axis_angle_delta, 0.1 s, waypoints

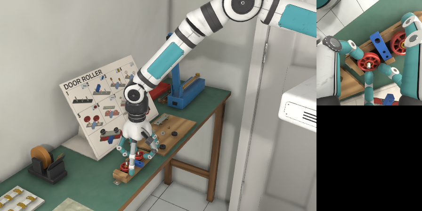R 550 397 23, 0 0 -100, 94 34 0, 38, tips 0 -30 132, 89 -29 145, 17 20 133, -15 20 132, -89 -29 145. Camera -153 959 665, 65 -61 -44, -68 -73 1

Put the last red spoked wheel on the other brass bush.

position: 0.0 0.0 0.0; gripper: 3.9; thumb: 0.0 0.0 0.1; index: 0.0 0.0 0.0; middle: 0.1 0.1 0.0; ring: -0.1 0.1 0.0; little: 0.0 0.0 0.0
